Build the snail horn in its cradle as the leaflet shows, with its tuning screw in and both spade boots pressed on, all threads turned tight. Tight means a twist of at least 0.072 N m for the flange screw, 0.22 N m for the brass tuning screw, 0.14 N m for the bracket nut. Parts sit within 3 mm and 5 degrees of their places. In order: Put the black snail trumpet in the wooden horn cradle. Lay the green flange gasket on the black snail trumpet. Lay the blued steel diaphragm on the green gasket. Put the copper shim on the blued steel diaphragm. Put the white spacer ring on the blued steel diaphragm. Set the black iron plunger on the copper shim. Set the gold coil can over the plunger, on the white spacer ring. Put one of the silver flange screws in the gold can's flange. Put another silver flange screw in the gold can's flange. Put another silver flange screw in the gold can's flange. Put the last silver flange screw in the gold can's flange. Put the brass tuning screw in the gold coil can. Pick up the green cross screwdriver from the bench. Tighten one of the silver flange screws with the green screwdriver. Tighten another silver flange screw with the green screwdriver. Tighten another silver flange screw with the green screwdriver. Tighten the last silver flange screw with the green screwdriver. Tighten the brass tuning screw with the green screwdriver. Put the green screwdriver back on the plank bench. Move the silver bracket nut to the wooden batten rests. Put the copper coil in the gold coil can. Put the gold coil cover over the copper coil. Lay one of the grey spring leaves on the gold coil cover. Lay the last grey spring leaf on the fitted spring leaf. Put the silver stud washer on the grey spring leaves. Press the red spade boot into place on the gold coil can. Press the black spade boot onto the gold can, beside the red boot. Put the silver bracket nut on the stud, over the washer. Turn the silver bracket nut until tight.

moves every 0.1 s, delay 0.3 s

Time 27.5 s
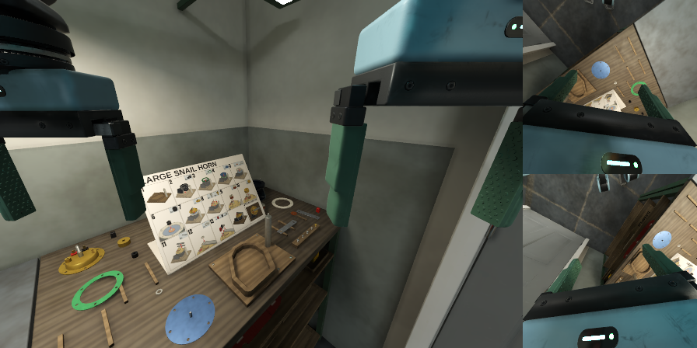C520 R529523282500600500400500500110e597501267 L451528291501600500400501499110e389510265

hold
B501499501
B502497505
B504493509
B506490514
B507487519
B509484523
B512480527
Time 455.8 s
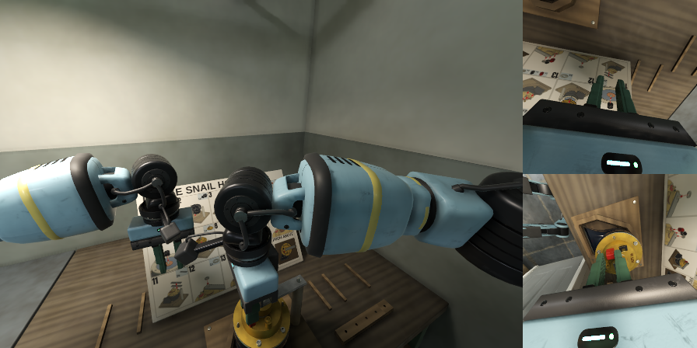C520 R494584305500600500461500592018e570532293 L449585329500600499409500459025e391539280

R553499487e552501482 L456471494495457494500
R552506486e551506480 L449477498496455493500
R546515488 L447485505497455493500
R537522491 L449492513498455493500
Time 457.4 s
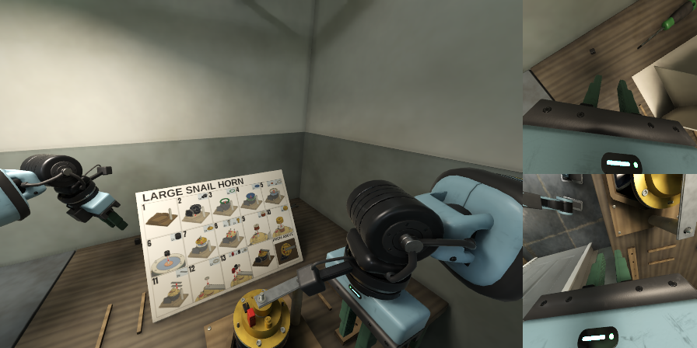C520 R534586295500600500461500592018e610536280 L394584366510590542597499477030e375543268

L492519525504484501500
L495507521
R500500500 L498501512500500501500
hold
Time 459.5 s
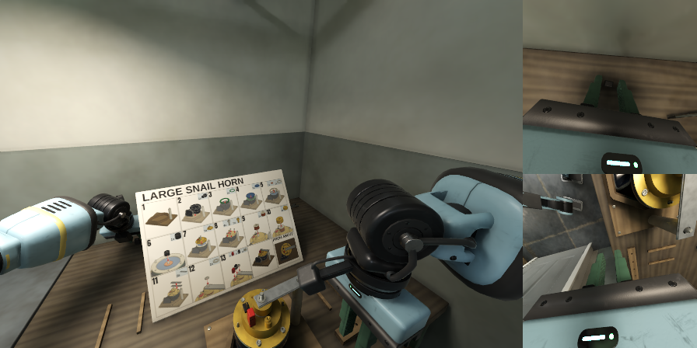C520 R534586295500600500461500592018e609536280 L387612386484585550595500530021e391556282

hold
L501492495
L503484489500501500500
L507478478500503499500
L512475468500504499500e469479474
L515471460499508500500
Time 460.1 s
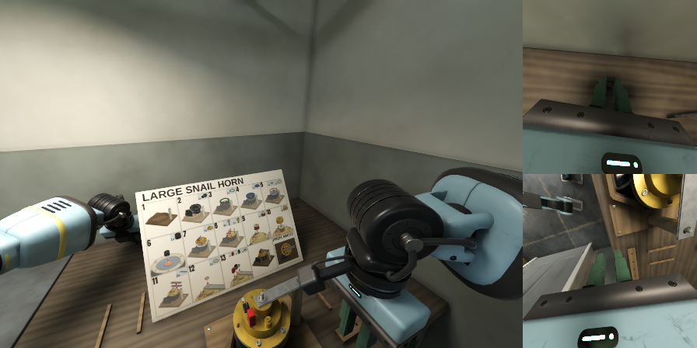C520 R534586295500600500461500592018e609536280 L387610385484585550595500530014e390555281

L518468455499515500500
L522469452499519499500
L526472450499520499500
L530477449499520500500
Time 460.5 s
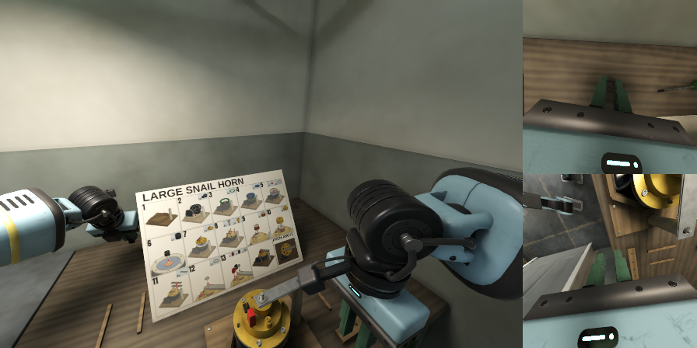C520 R534586295500600500461500592018e609536280 L392600373488585552597500523014e378547271

L534480450500520500500
L539483452499520499500e487495475
L542486454499520499500
L546488457499520500500
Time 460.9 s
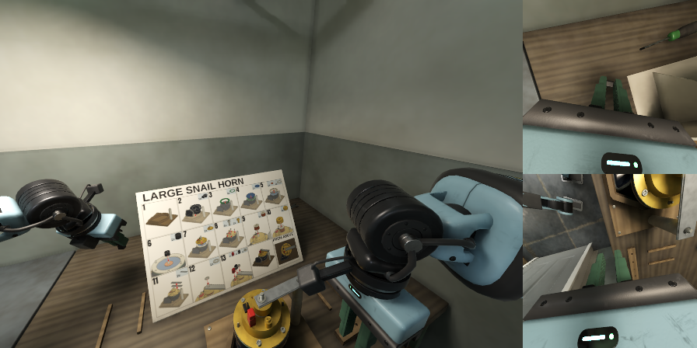C520 R534586295500600500461500592018e610536280 L405587349504585553600500491014e363544251

L550490460499520500500
L554490464499520500500
L556491468500520499500e508490512
L559493473500520499500
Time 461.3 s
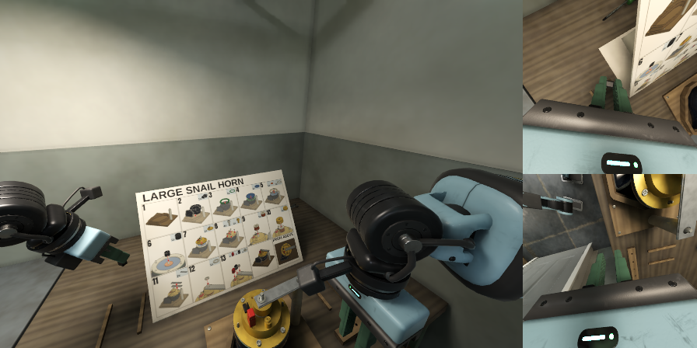C520 R534586295500600500461500592018e609536280 L421582332518585550594500466014e361543246

L561494477499520500500
L562495482499520500500
L563496486500520499500e529486535
L562496490500519499500e534487536
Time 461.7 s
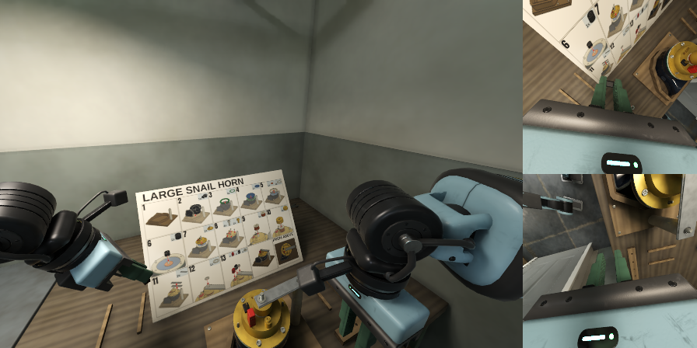C520 R534586295500600500461500592018e609536280 L445578318531585543580500440014e364539251

L563496494500519499500e539489537
L557498498500518499500
L548500502500515500500
L530504502500510500500
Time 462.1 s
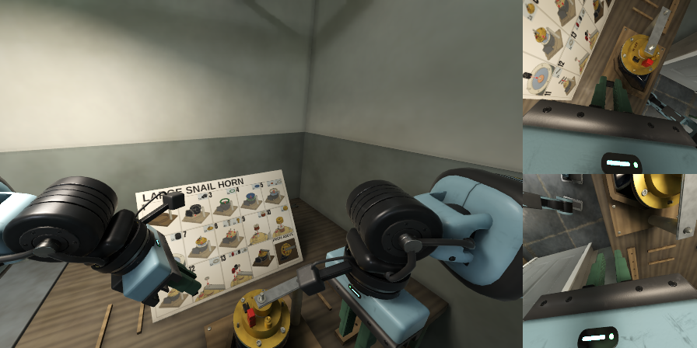C520 R534586295500600500461500592018e609536280 L472576312542585531560500420014e377534267

L513508501
L501506500
hold
hold
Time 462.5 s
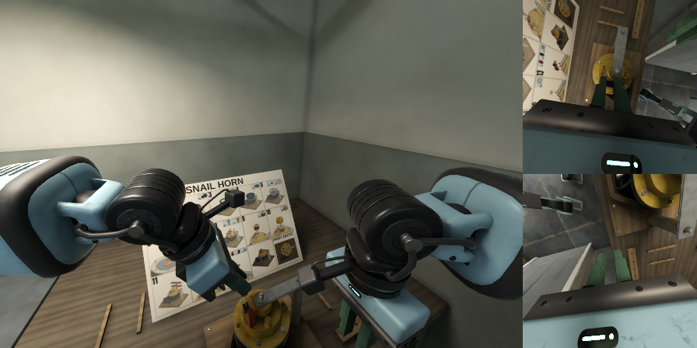C520 R534586295500600500461500592018e609536280 L492576312547586521540500408014e392532279

hold
L499501501500498500500
L499503501500497499500
L499508501
